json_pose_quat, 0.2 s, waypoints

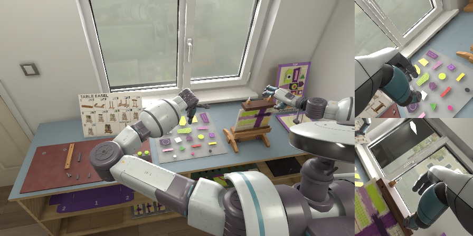R 742 -220 387, 68 5 -73, 57 60 57, 76, tips 21 10 153, 30 106 155, 6 107 154. L 729 243 293, 1 -1 -100, -98 18 -2, 38, tips 21 -29 153, 34 -87 155, 9 -87 154. Base. Camera -179 419 1112, 74 -8 -67, -9 -100 2
{"right": {"position": [0.742, -0.220, 0.387], "rotation": [0.317, 0.410, 0.835, 0.185], "gripper": 0.076, "thumb": [0.021, 0.010, 0.153], "index": [0.030, 0.106, 0.155], "middle": [0.006, 0.107, 0.154]}, "left": {"position": [0.729, 0.243, 0.293], "rotation": [0.004, -0.642, 0.767, -0.007], "gripper": 0.038, "thumb": [0.021, -0.029, 0.153], "index": [0.034, -0.087, 0.155], "middle": [0.009, -0.087, 0.154]}, "base": [0.000, 0.000, 0.000]}

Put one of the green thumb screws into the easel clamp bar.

{"right": {"position": [0.752, -0.215, 0.398], "rotation": [0.248, 0.463, 0.831, 0.181]}, "left": {"position": [0.720, 0.295, 0.270], "rotation": [0.001, -0.637, 0.771, -0.006], "thumb": [0.022, -0.029, 0.153], "index": [0.034, -0.087, 0.154]}}
